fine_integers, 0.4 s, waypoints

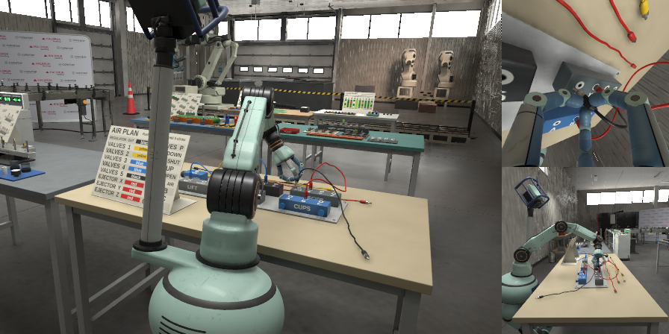R 571 17 88, -2 -60 -80, 0 -80 60, 12, tips 0 -12 132, 13 7 133, -13 7 133. Base. Camera -805 -393 510, 88 40 -25, 42 -91 3
57060,1725,8842,24945,-65,-295,1206,0,-1226,13165,1295,720,13312,-1323,712,13289,0,0,0

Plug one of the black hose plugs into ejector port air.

57152,2044,8864,24941,-63,-292,0,0,-1225,13190,206,505,12688,-320,507,12673,9,-1,0
